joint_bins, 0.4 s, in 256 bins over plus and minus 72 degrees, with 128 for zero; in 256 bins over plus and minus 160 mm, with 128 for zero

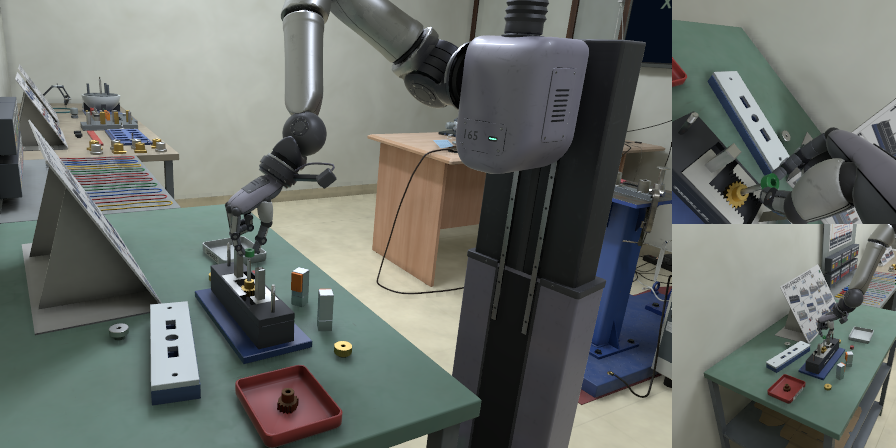R joints 133 24 14 123 39 36 -50, 476 -155 128, 0 0 -100, 99 -15 0, 4, tips 13 28 104, 13 52 105, 5 38 52, -8 36 47. Torso joints 826. Base. Camera 886 547 436, -61 -73 -31, -78 63 5

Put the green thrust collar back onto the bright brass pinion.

126 129 128 127 126 129 129 0 128 128 128 128 128 128 128 128 128 128 128 128 128 128 128 128
